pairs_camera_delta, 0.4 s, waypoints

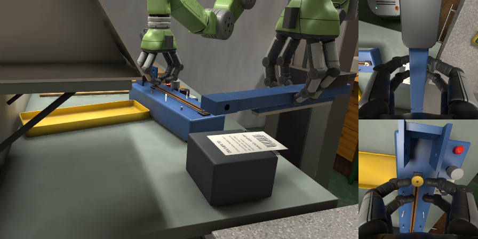R -56 -98 872, -2 95 32, 78 -19 60, 22, tips 19 -19 130, 18 19 130, -18 15 129, -18 -15 129. L 196 -48 535, -5 94 35, 52 32 -79, 29, tips 18 22 146, 18 -23 146, -18 -23 146, -18 22 146. Base. Camera 292, 5 -94 -35

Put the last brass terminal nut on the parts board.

R: position x=-10 y=+1 z=-4 rotation rx=-1.4 ry=+31.2 rz=+12.0 grip=-20 thumb thumb_x=+0 thumb_y=+6 thumb_z=-1 index index_x=+0 index_y=-5 index_z=-1 middle middle_x=+0 middle_y=-2 middle_z=+0 ring ring_x=+0 ring_y=+2 ring_z=+0 | L: position x=+0 y=-1 z=+0 grip=-15 thumb thumb_x=+0 thumb_y=-33 thumb_z=-17 index index_x=+1 index_y=+45 index_z=-27 middle middle_x=+1 middle_y=+46 middle_z=-28 ring ring_x=+1 ring_y=-46 ring_z=-29 | base forward=+0 left=+0 turn_left=+0.0
